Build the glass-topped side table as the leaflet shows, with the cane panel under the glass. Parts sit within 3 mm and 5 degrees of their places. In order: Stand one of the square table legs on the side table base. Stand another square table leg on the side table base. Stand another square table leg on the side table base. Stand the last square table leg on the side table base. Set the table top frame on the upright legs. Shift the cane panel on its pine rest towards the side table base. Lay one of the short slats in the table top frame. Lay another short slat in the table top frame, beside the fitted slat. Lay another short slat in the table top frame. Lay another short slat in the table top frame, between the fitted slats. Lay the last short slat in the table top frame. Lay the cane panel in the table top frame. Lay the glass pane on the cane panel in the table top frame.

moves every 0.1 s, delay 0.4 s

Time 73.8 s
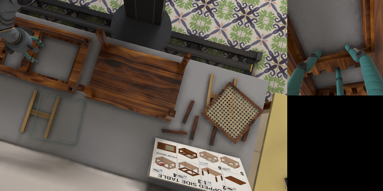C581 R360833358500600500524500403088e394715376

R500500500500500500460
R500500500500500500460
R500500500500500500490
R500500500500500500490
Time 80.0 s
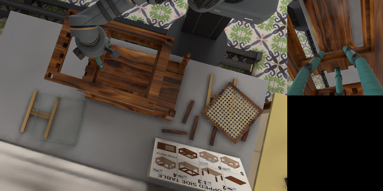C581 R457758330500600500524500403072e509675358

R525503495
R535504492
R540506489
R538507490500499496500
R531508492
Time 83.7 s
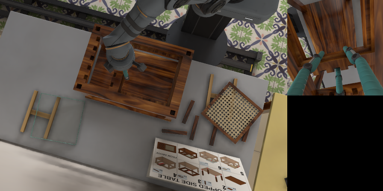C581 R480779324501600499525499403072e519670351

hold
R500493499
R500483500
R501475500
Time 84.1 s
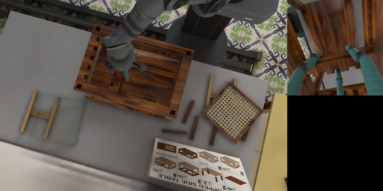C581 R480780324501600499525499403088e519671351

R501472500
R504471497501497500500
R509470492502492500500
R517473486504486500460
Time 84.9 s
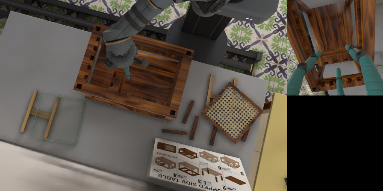C581 R482764322501600500530500405088e525665354

R540503474509467502500
R540506475509467502500
R540508476508466502500
R541508477508466502500
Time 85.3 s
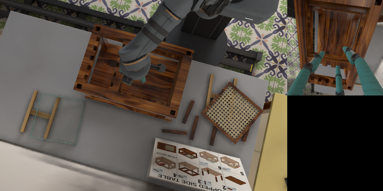C581 R494758313497599510562510422066e535664346

R542508479508467502500
R543509481508467502500
R543510482507466502500
R543511483507466502500
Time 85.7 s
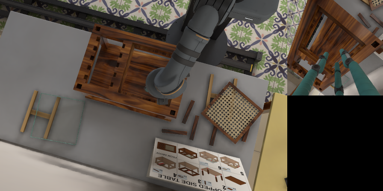C581 R512760302485597519591520465044e547665336

R544511485507467502500
R546511486508467502500
R547511488508466502500
R547512490507466502500
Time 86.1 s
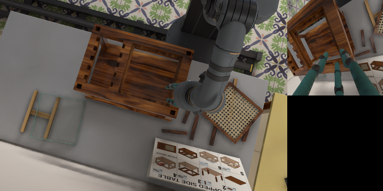C581 R531764293472594519595525517044e561665329

R548513492507467502500
R549513495508467502500
R549514497508466502500
R549515500507467503500
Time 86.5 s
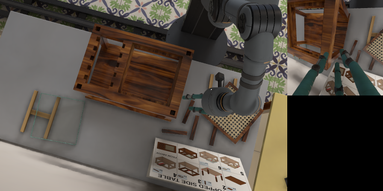C581 R548768288461591514577524560044e577666325

R550515502507467503500
R551516505508466503500
R550517508508467503500
R549519511508467503500
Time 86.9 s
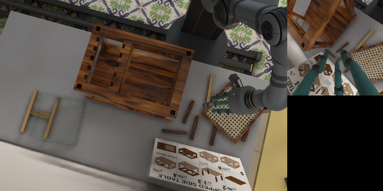C581 R572775285453588500529516594044e593667324

R548520514508467504500
R547521517508467504500
R547524520509467504500
R543527522508467505500e535517516
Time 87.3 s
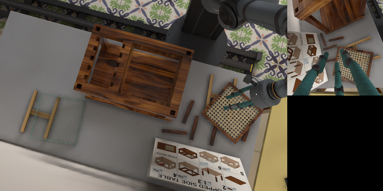C581 R594782287452586485479504598044e610670325

R539529522508469505500
R532531521507473504500
R527534518506476504500
R518534514505481503500
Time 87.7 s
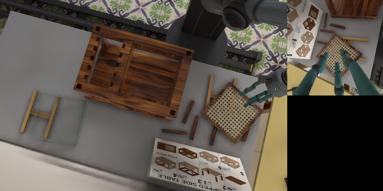C581 R615792295457586473434490574044e627675330

R510532508504487501500
R504523504502493500500
R501511501
hold
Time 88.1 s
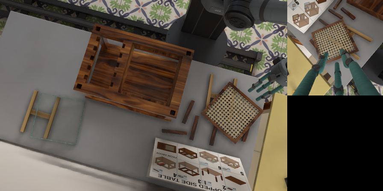C581 R629806304463586464411477539044e642685337

hold
R500499500
hold
hold
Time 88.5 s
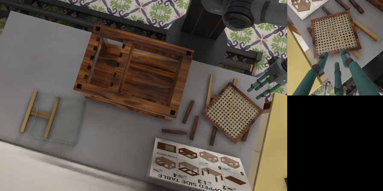C581 R632816306466586462407475526044e647694338

R499500499
R498500499
hold
hold
hold
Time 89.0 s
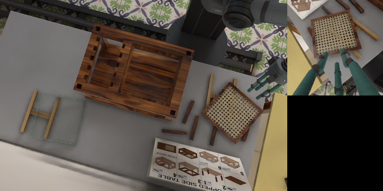C581 R632816306466586463407475526044e647694338

R496510497
R492521494
R490525493501500500500
R490524493
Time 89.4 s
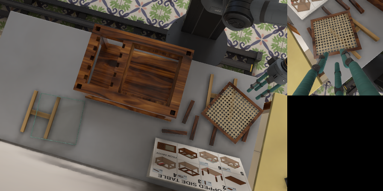C581 R631816306466586463407475526044e646694337

R492518494
R493511494
R494507494
R495505494
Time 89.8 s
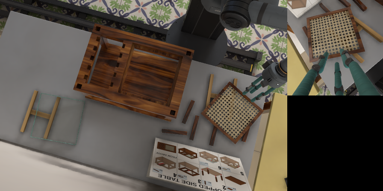C581 R628823304466587463407474526044e646700334

R496505496
R497505497
R499504498
R499503498500500501460
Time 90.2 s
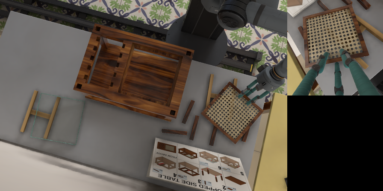C581 R625829301466587464407475526044e644706331

R499503498500500501460
R499503498499500500460
R498502498499500500460
hold
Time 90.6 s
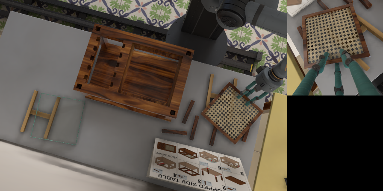C581 R624830300467587464407475526044e642707330

hold
hold
hold
hold
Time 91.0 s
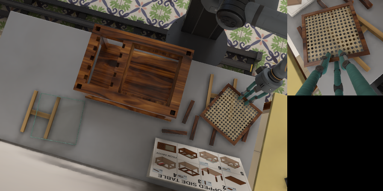C581 R624830300466587464407475526028e642708330

R500501500500501500500
R500499500499501501500
R500495500498500502500
R500490500497500503500
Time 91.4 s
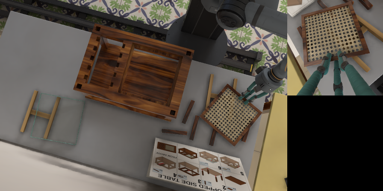C581 R624830300466587463407474525025e642708330

R500488500496500504500
R500491500496500503500
hold
hold
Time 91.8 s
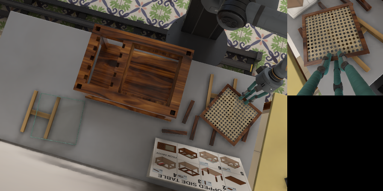C581 R624829300464585462407473526024e643708331

hold
R500499500
R499499507500501501500
R497500519500503501500
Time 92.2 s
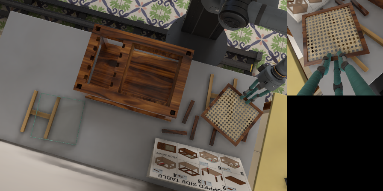C581 R624826300462583458408471527024e646706333

R497500528500504500500
R496500532500504500500
R495500532500504500500
R495500532500504500500
R495500530501504500500
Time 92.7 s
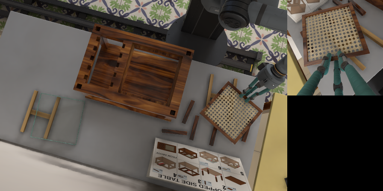C581 R623826303461582459409471529024e647706335

R496502526501503500500
R497504518502502499500
R499506510503502498500
R500507504503501497500
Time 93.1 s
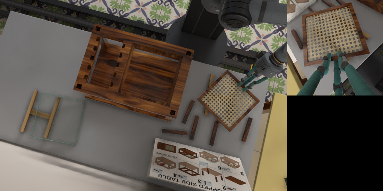C581 R621826317459582461411472535024e651706346

R501508501503500497500
R501506500503500498500
R500502500501500499500
hold
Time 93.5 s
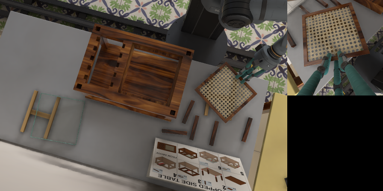C581 R620827325459584465411473538024e652706351

R500500500
hold
hold
hold
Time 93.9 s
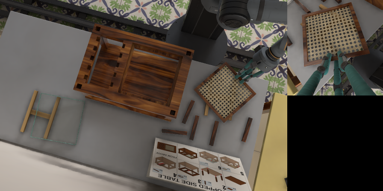C581 R620830326461586468411474537024e650707349

R500501499
hold
hold
R501500500501500499500
hold
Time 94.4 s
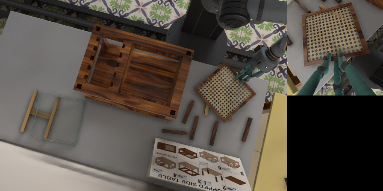C581 R620830326462586467411474537024e650707349

R500501500500500499519
hold
hold
R500500500
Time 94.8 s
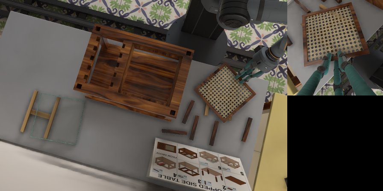C581 R620830325461586468411474537024e650707349

hold
hold
R502499501
R508495507
